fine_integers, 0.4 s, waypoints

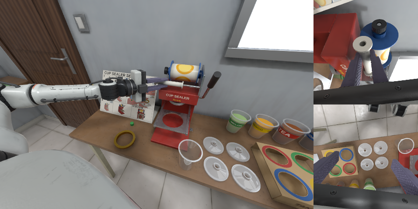R 405 -174 436, 0 0 -100, 0 100 0, 128. L 560 287 295, 92 -37 -14, 17 5 98, 20. Base. Head 34 37. Camera 142 49 522, 66 45 -60, 56 -83 0
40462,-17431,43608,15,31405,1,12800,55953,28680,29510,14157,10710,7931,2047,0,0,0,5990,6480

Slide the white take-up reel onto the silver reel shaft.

40470,-17440,43600,14,31410,10,12800,57719,22559,29483,14154,10717,7904,1064,3,3,1,5988,6480
